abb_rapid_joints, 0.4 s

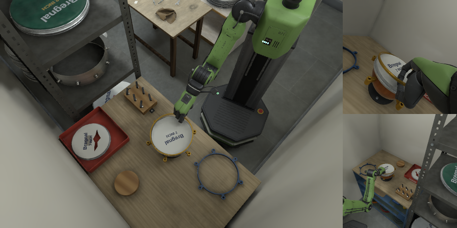R joints 25 9 118 -92 11, 588 -221 137, 26 -5 -97, 95 -18 26, 0, tips 17 39 106, 22 49 107, 7 45 63, -10 43 56. Torso joints 637. Base. Camera 1031 -46 1116, -41 -21 -89, -46 89 0
MoveAbsJ [25.5,9.3,117.5,-91.6,10.7], vmax, fine, tool0;
g_MoveTo 0.0;
Set_thumb [17.1,39.5,106.2];
Set_index [21.7,48.9,107.3];
Set_middle [6.7,45.2,62.6];
Set_ring [-10.1,42.8,56.2];
Set_torso [637.3];
Set_base [0.0,0.0,0.0];

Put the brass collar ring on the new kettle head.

MoveAbsJ [25.3,9.4,117.5,-92.0,10.9], vmax, fine, tool0;
Set_thumb [18.2,44.0,103.9];
Set_index [20.8,43.9,104.3];
Set_middle [6.7,45.2,63.3];
Set_ring [-10.1,42.9,56.7];
